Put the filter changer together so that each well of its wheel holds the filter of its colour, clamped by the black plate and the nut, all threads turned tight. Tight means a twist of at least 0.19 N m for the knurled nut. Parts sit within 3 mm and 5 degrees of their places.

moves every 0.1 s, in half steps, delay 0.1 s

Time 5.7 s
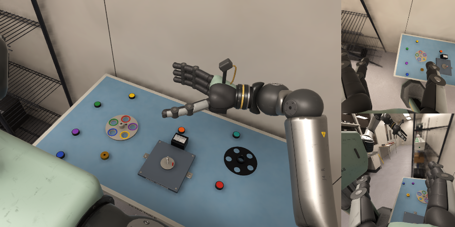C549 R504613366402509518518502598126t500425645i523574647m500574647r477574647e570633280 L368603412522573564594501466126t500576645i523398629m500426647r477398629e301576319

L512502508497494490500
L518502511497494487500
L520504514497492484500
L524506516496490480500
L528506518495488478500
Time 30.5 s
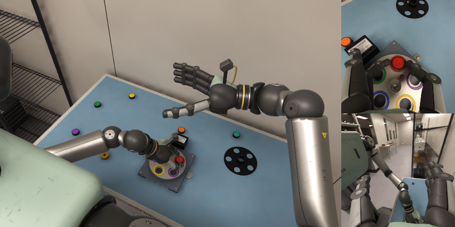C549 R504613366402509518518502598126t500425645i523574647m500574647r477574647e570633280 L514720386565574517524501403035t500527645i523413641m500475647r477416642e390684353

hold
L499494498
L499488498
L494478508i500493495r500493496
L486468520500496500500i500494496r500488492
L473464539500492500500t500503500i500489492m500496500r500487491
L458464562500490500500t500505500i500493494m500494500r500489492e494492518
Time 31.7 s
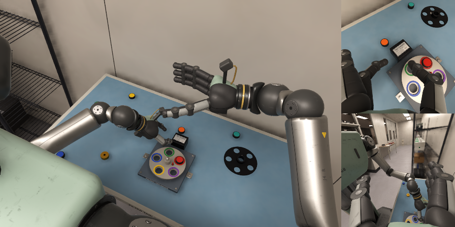C549 R504613366402509518518502598126t500425645i523574647m500574647r477574647e570633280 L501710409562574525536501407045t500532645i523399631m500469647r477398630e387681359

L443496591500488500500i500499499
L445498589500488500500i500498498
L444502588500488500500
L444502588500488500500e483478536
L445504587500488500500
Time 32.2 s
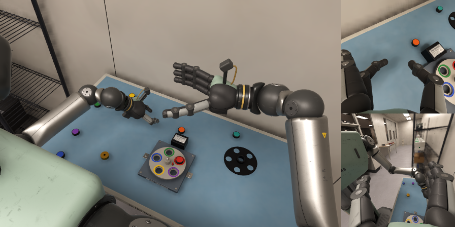C549 R504613366402509518518502598126t500425645i523574647m500574647r477574647e570633280 L485709436559574532547501412046t500532645i523399631m500469647r477398629e382676368

L443506591502488499500
L445510587502488499500
L444510588500486500500
L447514585500488500500
L447516582501486502500
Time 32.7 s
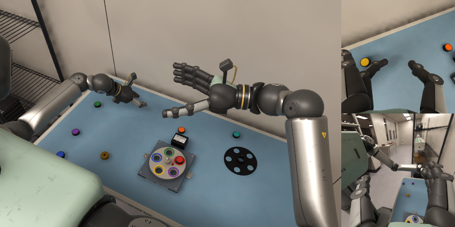C549 R504613366402509518518502598126t500425645i523574647m500574647r477574647e570633280 L472712459556574538556500417046t500532645i523399631m500469647r477398629e380671374

L452518576501486502500
L460524564502488499500
L468530549502488499500
L479524528501490502500
L491508511
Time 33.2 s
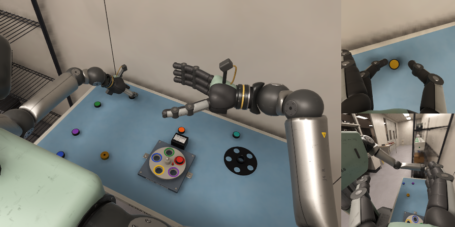C549 R504613366402509518518502598126t500425645i523574647m500574647r477574647e570633280 L460719479551574544565500424046t500532645i523399631m500469647r477398629e382665381

hold
hold
hold
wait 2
L500498497
hold
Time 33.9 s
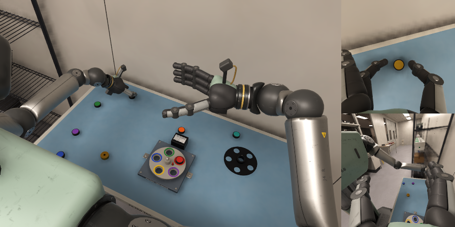C549 R504613366402509518518502598126t500425645i523574647m500574647r477574647e570633280 L459720481549574545567501425046t500532645i523399631m500469647r477398629e382665382

hold
hold
L497516497
L497532497t500498500i500498498m500502500
L499532496t500495500m500505500
L499522498m500505500
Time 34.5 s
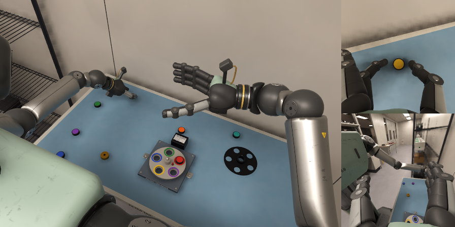C549 R504613366402509518518502598126t500425645i523574647m500574647r477574647e570633280 L459724480550574545566501425045t500532645i523399631m500469647r477398629e383665381

Lt500495500m500505500
Lt500497499i500498498m500505499r500501501
L497498497t500499500m500501500r500500499
Lt500498500m500503500r500500499
Lt500495499i500499499m500507498r500502502
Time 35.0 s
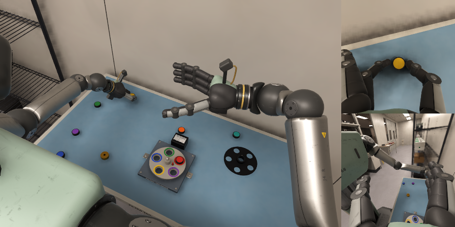C549 R504613366402509518518502598126t500425645i523574647m500574647r477574647e570633280 L459727480550574545566501425033t500527644i523400632m500476646r477398630e384666381

Lt500498500i500497497m500502500r500499499
Lt500496500m500504500
Lt500499500m500501500
Lt500496499i500498498m500507498r500500499
Lt500493498i500502502m500512496r500502502
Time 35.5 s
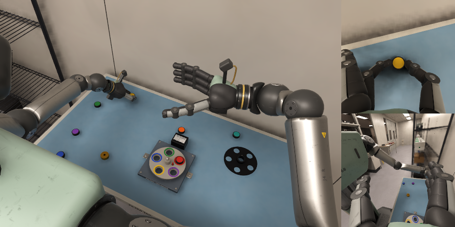C549 R504613366402509518518502598126t500425645i523574647m500574647r477574647e570633280 L459727480550574545566501425028t500524645i523401633m500479646r477401632e384666381

Li500505504r500505504
L499494498t500492498i500506504m500512497r500506505
L501476492t500491498i500506504r500507505e493496504
L504456483i500506504
L510442462499498498500i500507504m500511496r500503502
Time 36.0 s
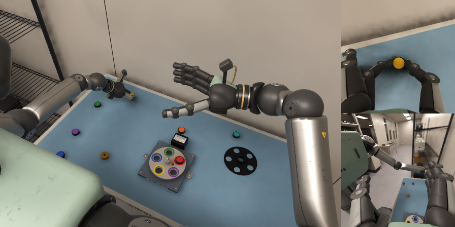C549 R504613366402509518518502598126t500425645i523574647m500574647r477574647e570633280 L459725480549574545567501425025t500524645i523408638m500481646r477407638e383666381

L517440440i500507504m500512496
L525448421500498500500
L530458411i500505503r500498499
L533470403499498498500e490530458
L533478406
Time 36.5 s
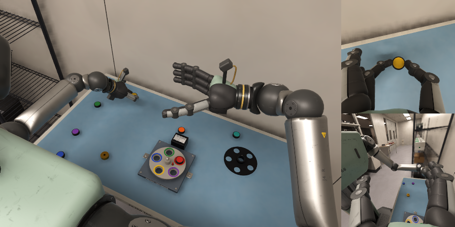C549 R504613366402509518518502598126t500425645i523574647m500574647r477574647e570633280 L465711463549574546568501427025t500523645i523417643m500481646r477413641e377673372

L531482405500498500500
L531486405
L532490402500498500500
L532492402500496500500e493516467
L532496402e488510476
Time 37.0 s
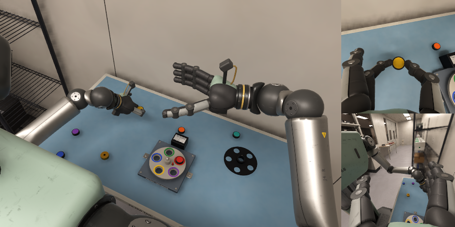C549 R504613366402509518518502598126t500425645i523574647m500574647r477574647e570633280 L474707436548574548570501428025t500523645i523419644m500481646r477411640e375681359

L532500402500498500500e486506483
L533502403e483500496
L533502403500498500500e483490514
L533502403e487482534
L533506403502498499500e499474551
